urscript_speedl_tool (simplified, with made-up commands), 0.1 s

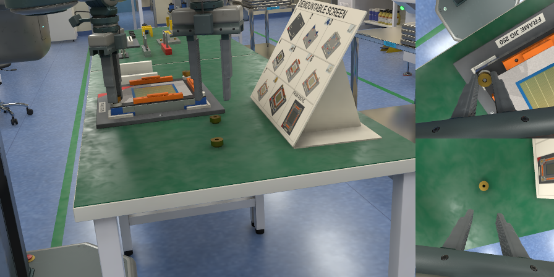R -8 254 995, 0 100 0, 97 0 -23, 46. L -262 320 1290, 0 100 0, 20 0 98, 25. Base. Camera 385, -2 33 94, 100 7 0

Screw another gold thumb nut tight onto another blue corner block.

right: speedl(in_tool([0.000, 0.000, 0.000, 0.00, 0.00, 0.00]), a=5)
right: rq_move(163)
left: speedl(in_tool([0.000, 0.000, 0.000, -0.01, 0.01, 2.14]), a=5)
left: rq_move(255)
set_base([0.000, 0.000, 0.00])
